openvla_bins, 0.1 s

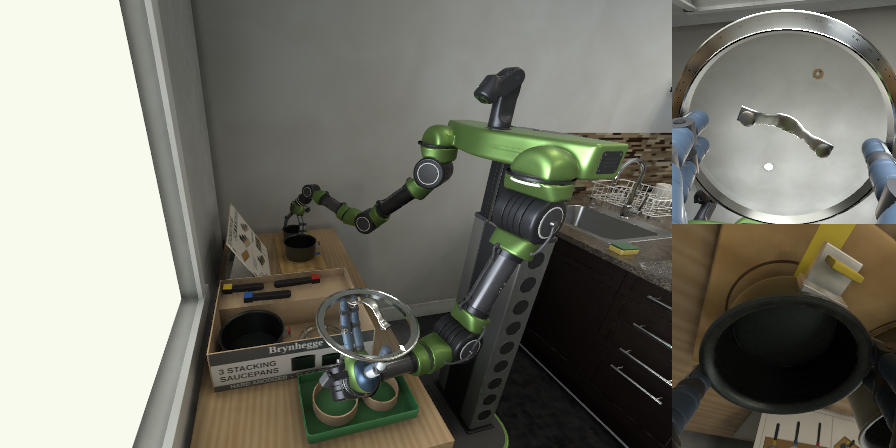R -229 30 1627, -23 96 16, 75 28 -59, 108, tips 0 -63 145, 12 62 147, -12 63 147. L 54 190 573, 3 -91 -40, 41 38 -83, 122, tips 0 72 147, 12 -67 149, -12 -68 149. Base. Camera 768, 3 -92 -40

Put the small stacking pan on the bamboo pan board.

128 130 129 128 128 128 188 128 128 128 128 128 128 128 128 128 128 128 128 128 128 128 255 128 128 128 128 128 128 128 128 128 128 128 128
